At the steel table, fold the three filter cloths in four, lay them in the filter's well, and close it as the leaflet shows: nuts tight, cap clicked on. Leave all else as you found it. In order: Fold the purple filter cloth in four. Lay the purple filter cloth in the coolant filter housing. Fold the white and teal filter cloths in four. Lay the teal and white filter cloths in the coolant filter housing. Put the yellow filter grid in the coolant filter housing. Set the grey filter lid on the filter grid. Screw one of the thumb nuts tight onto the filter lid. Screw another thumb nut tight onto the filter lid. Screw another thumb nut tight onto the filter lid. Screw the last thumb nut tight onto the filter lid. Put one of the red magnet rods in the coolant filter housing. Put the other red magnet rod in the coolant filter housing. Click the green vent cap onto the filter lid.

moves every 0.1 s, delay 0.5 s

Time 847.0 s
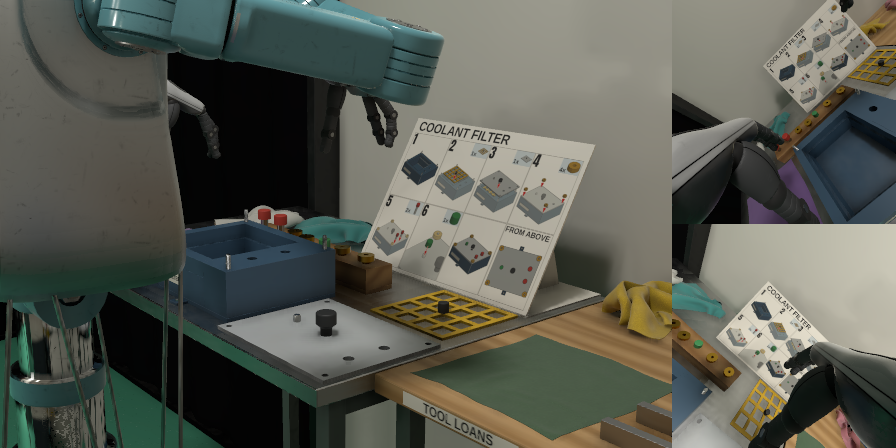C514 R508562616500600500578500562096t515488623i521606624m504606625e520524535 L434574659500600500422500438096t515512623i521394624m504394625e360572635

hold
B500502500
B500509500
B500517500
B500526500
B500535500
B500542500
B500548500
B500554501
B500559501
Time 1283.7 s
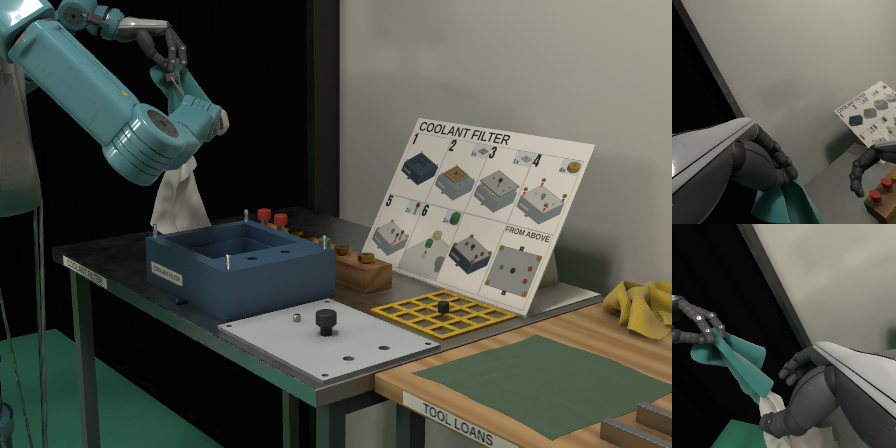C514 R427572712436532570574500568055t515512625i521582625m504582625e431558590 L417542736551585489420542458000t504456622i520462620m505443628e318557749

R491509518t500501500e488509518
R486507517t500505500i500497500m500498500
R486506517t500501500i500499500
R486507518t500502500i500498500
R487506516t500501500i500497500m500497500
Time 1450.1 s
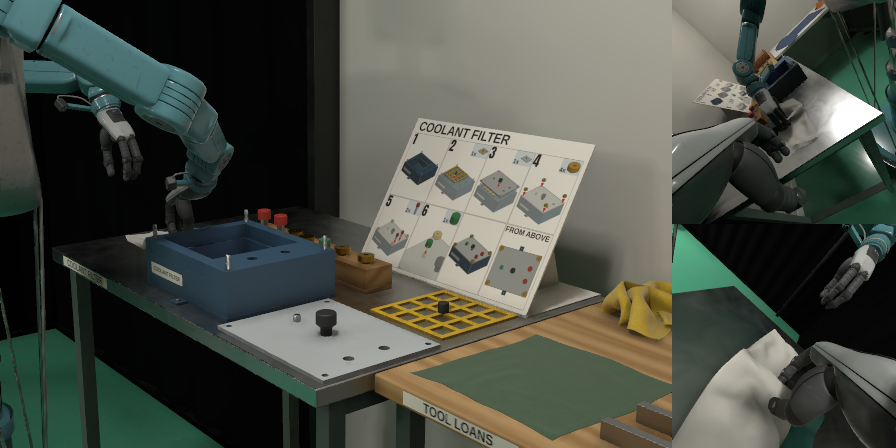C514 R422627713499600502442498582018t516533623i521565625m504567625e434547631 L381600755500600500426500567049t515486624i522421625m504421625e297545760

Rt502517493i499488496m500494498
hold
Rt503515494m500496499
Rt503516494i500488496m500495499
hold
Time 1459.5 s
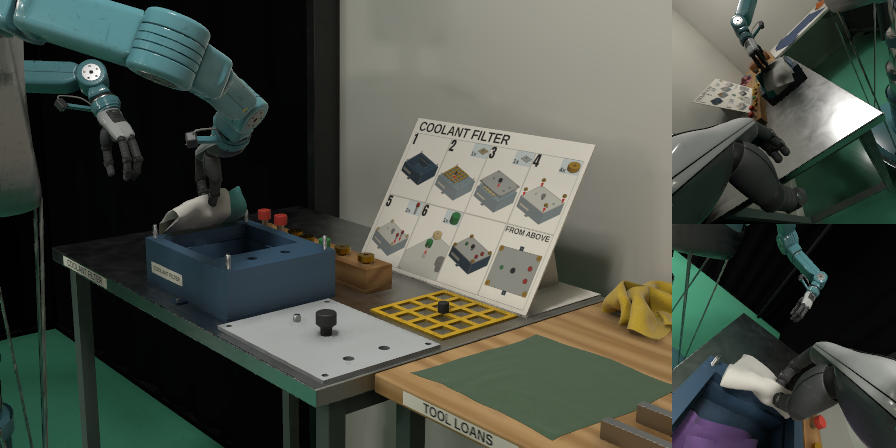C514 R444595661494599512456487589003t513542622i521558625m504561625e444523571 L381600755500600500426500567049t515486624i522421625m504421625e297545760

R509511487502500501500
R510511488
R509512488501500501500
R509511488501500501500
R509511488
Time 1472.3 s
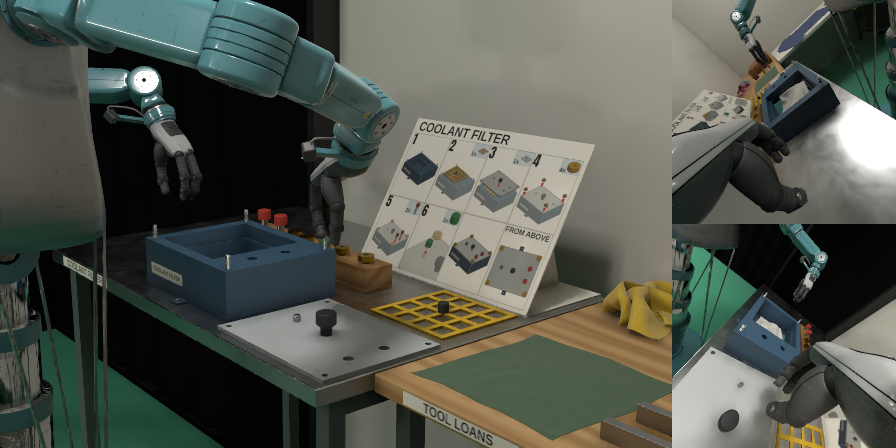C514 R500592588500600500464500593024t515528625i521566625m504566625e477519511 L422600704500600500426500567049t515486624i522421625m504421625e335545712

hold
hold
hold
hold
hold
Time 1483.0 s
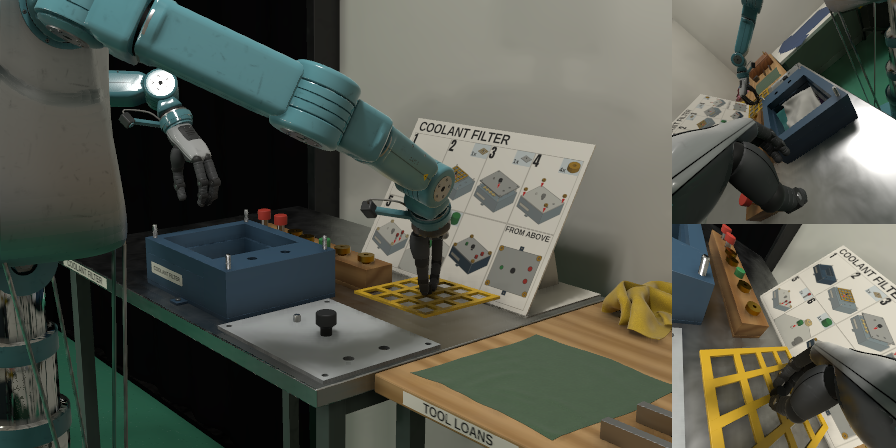C514 R537620615500600500529500596009t516537623i523561625m507561625e495538541 L431600693500600500426500567049t515486624i522421625m504421625e346545699

hold
hold
hold
R499500501
hold
hold
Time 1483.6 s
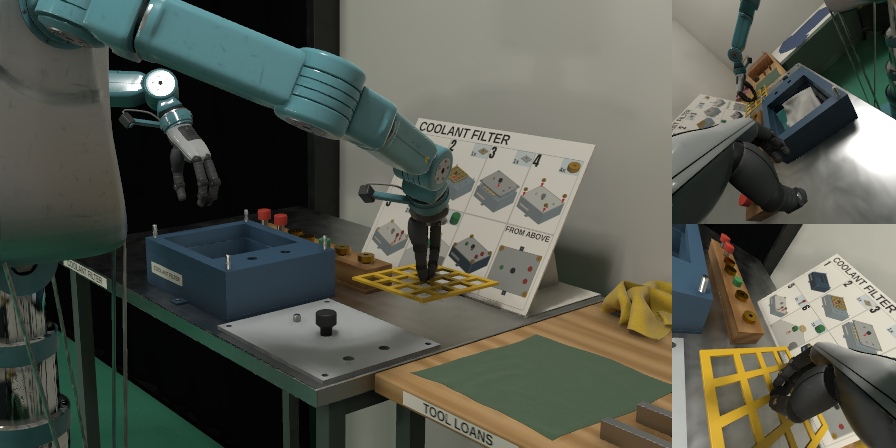C514 R536614615500600500529500596009t516537623i523561625m507561625e497534537 L431600693500600500426500567049t515486624i522421625m504421625e346545699

hold
R494485500501500500500
R487471500502501500500
R484464499502501499500
R482467500
R476473506501500500500e503483488
R468479511
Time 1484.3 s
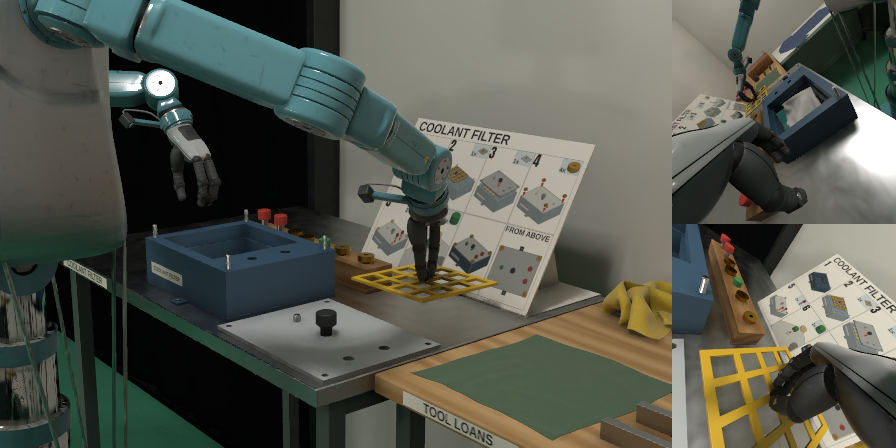C514 R536614615500600500529500596009t516537623i523561625m507561625e497535538 L431600693500600500426500567049t515486624i522421625m504421625e346545699

R463482513
R463483514
R462489516
R461496518
R461500519
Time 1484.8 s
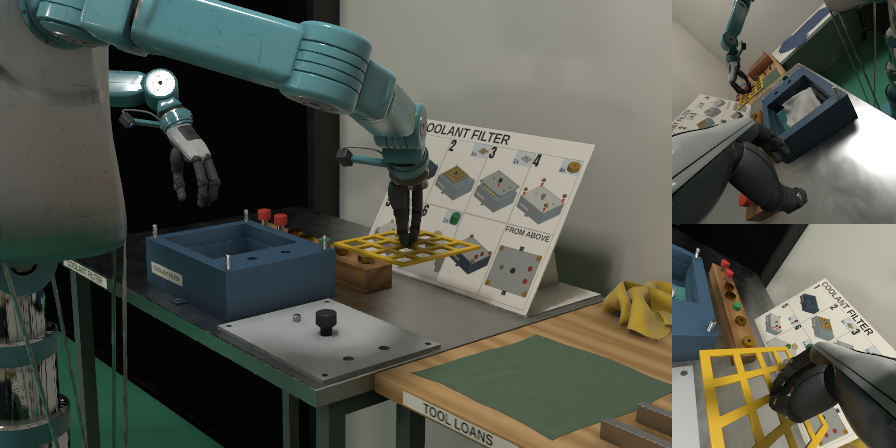C514 R527598616501600503530497596009t516537623i523561625m507561625e499525528 L431600693500600500426500567049t515486624i522421625m504421625e346545699

R461501519
R461500519
R460500518e499508521
R460500518
R461500518
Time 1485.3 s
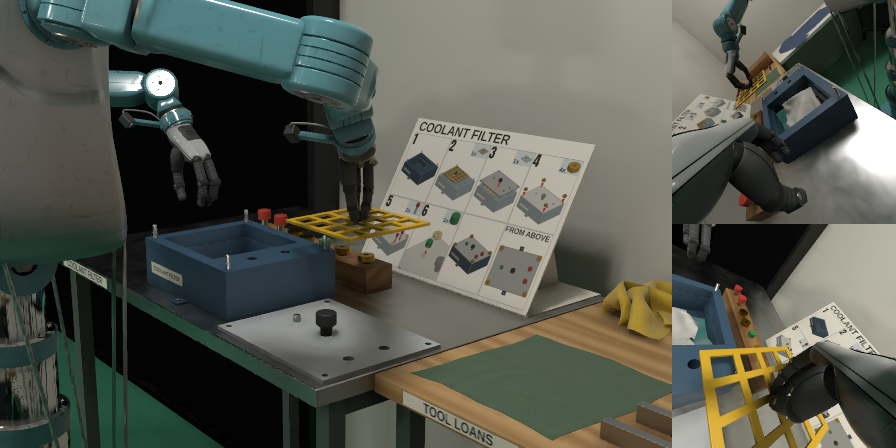C514 R507591624501600503530497595009t516537623i523561625m507561625e499525529 L431600693500600500426500567049t515486624i522421625m504421625e346545699

R461500518
R461500518
R461503517
R461506516e490512528
R462508515e488512528
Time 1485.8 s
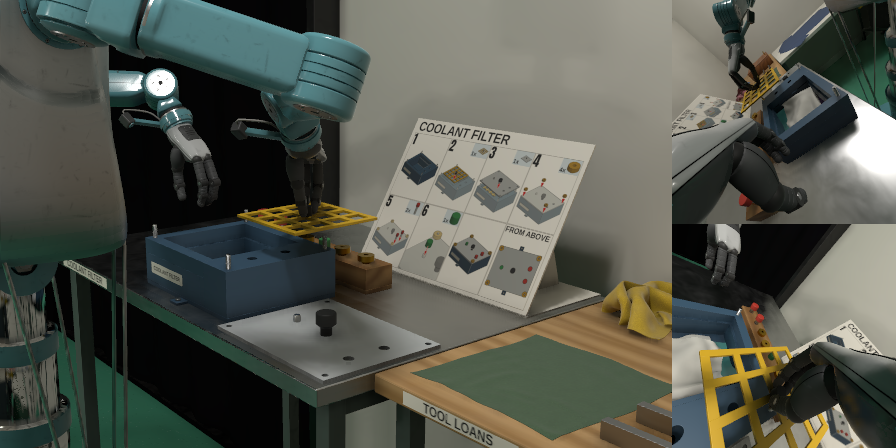C514 R486592634501600503530497595009t516537623i523561625m507561625e498530540 L431600693500600500426500567049t515486624i522421625m504421625e346545699

R465509514e487513526
R476510509
R489511505
R495512503
R496512502
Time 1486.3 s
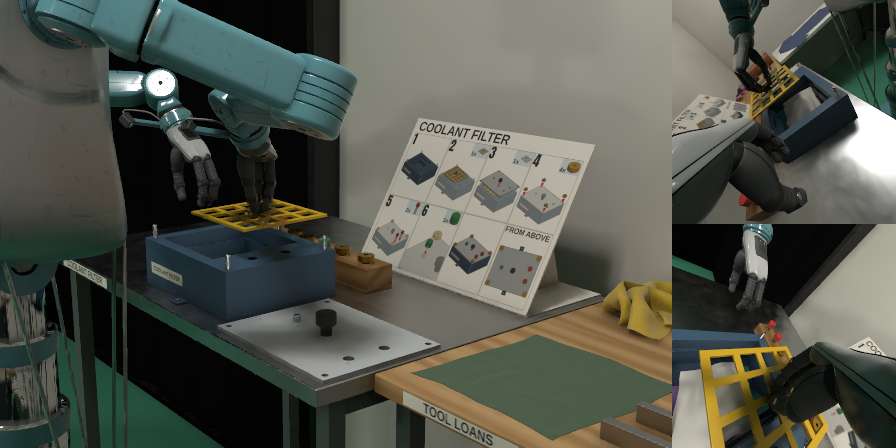C514 R465593643501600503530497595009t516537623i523561625m507561625e494538554 L431600693500600500426500567049t515486624i522421625m504421625e346545699

R498510501
R499506501
R500504500
R500504500
hold
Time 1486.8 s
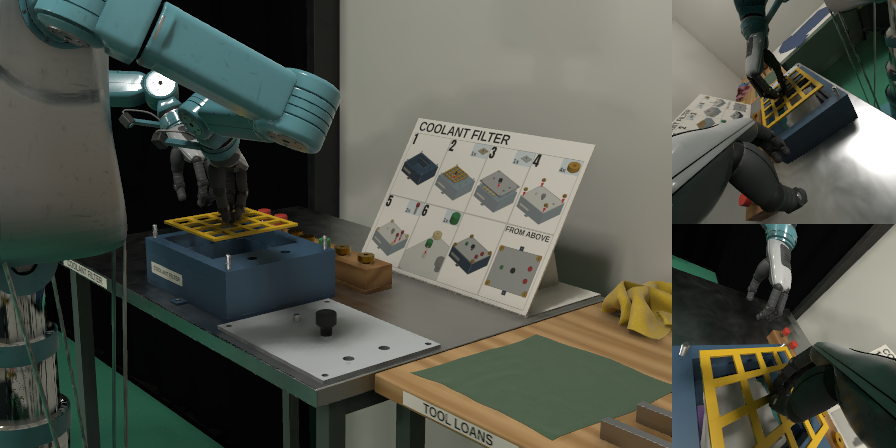C514 R454599647501600503530497595009t516537623i523561625m507561625e489543562 L431600693500600500426500567049t515486624i522421625m504421625e346545699

R500501500t501514495i499491497
hold
hold
R500501500
R500502500
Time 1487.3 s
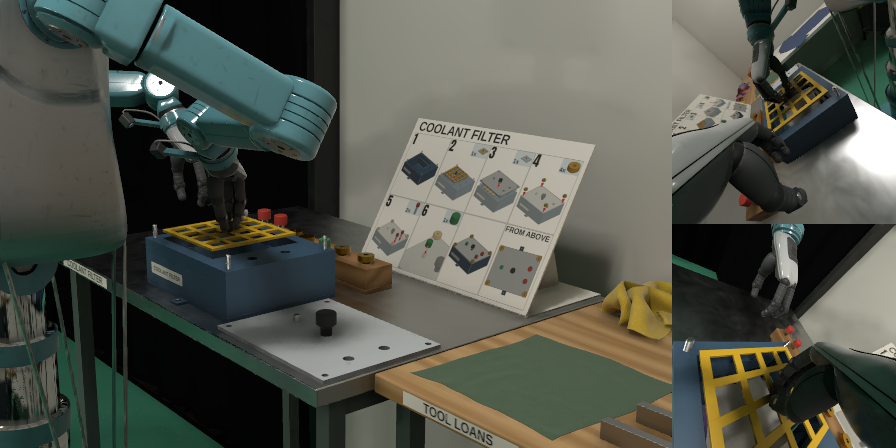C514 R453602647501600503530497596009t516537623i523561625m507561625e487545562 L431600693500600500426500567049t515486624i522421625m504421625e346545699

R500503500
R501503500
R500503500
R500503500
R500503500
R500503500
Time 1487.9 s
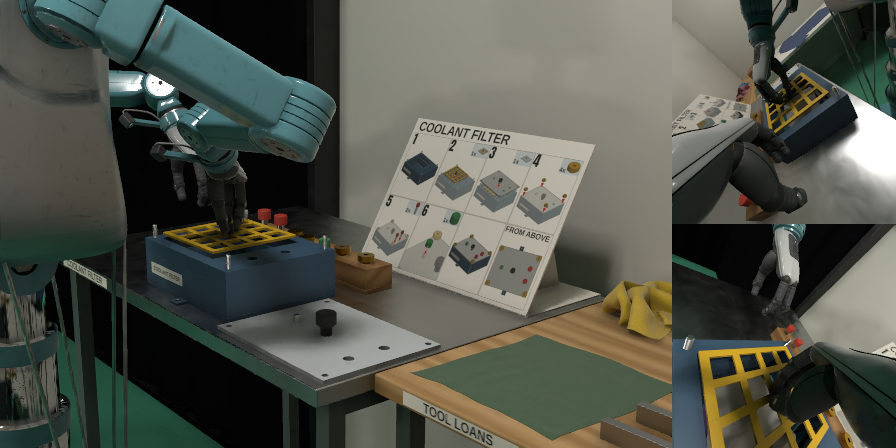C514 R453603647501600503530497596009t516537623i524561625m507561625e487546562 L431600693500600500426500567049t515486624i522421625m504421625e346545699

R500503500
R500503500
R500503500
R500503500
R500502500
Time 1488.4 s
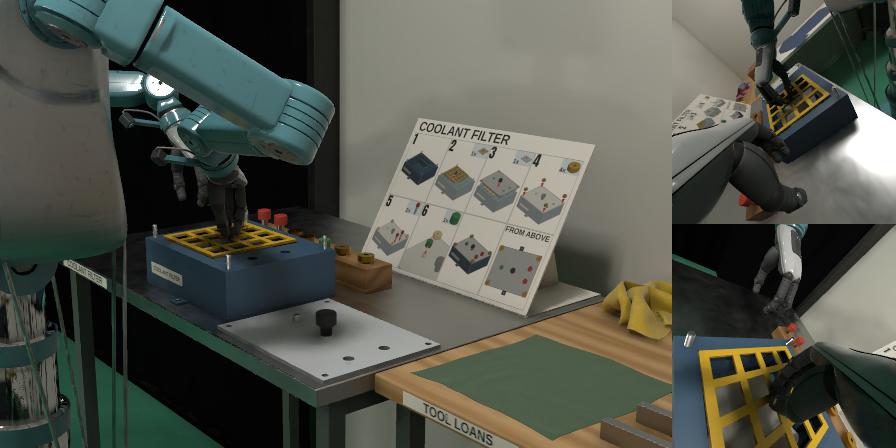C514 R453605647501600503529497596009t516537623i524561625m507561625e487546562 L431600693500600500426500567049t515486624i522421625m504421625e346545699

hold
hold
hold
R501500500500501500500
hold
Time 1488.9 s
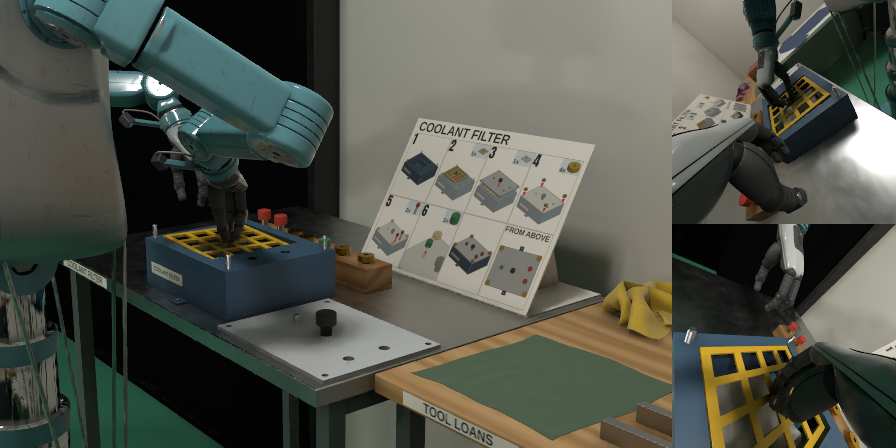C514 R454607647501600503530497596009t516537623i524560625m507561625e486547562 L431600693500600500426500567049t515486624i522421625m504421625e346545699

hold
hold
R500501500
hold
R500502500
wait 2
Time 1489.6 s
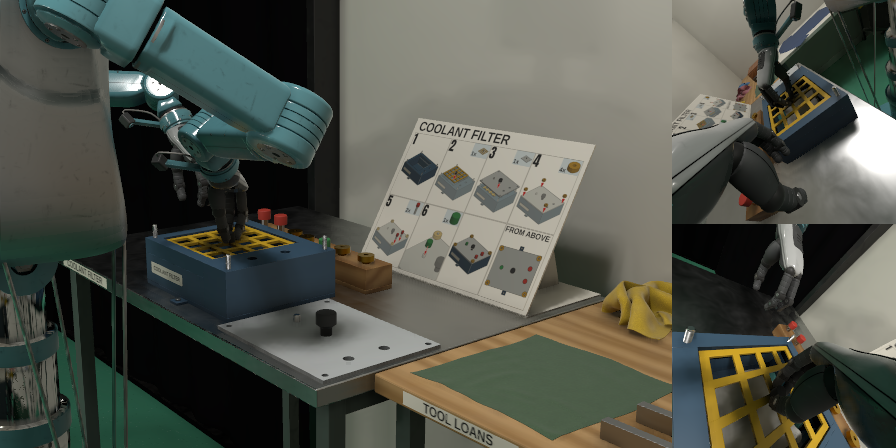C514 R454607647500600503530497595009t516537623i524560625m507561625e486548562 L431600693500600500426500567049t515486624i522421625m504421625e346545699

hold
R500502500
R500506500
R500508500
R500507500
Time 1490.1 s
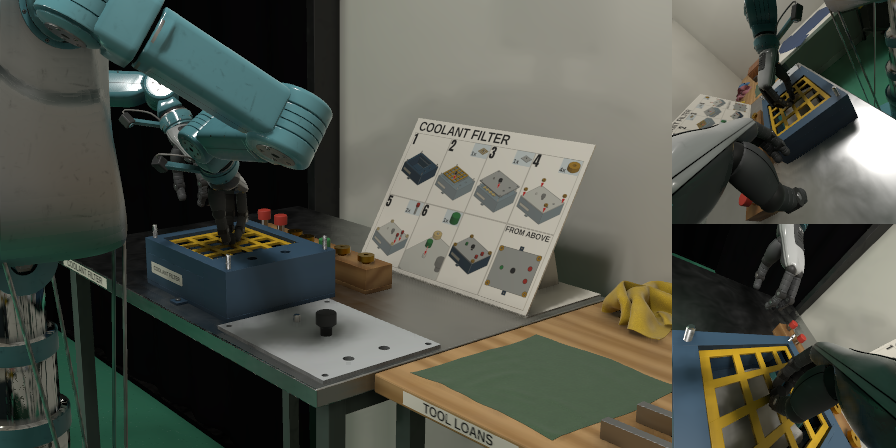C514 R454608647501600503530497595009t516537623i524560625m507561625e486548562 L431600693500600500426500567049t515486624i522421625m504421625e346545699

R500505500
R500503500
R499503501
R499503500
hold
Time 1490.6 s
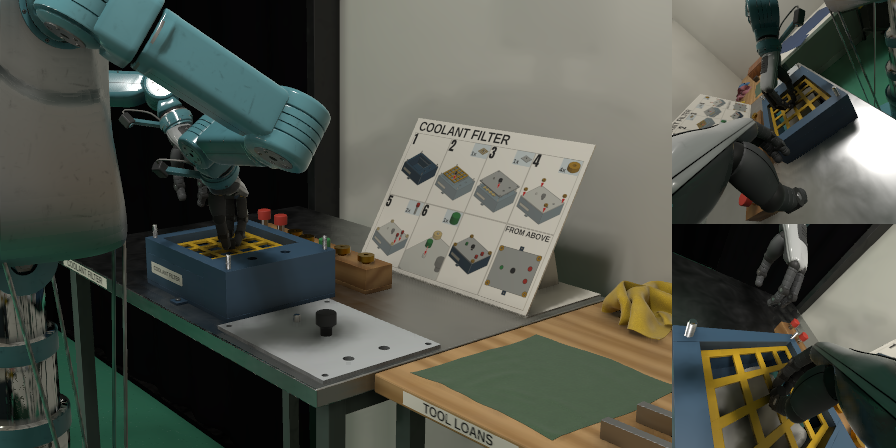C514 R454610647501600503530497595009t516537623i524560625m507561625e485549562 L431600693500600500426500567049t515486624i522421625m504421625e346545699

hold
hold
hold
R500501500t501507498i499496498m500496498
Rt500499500i500499500m500499500
Ri500501500m500501500
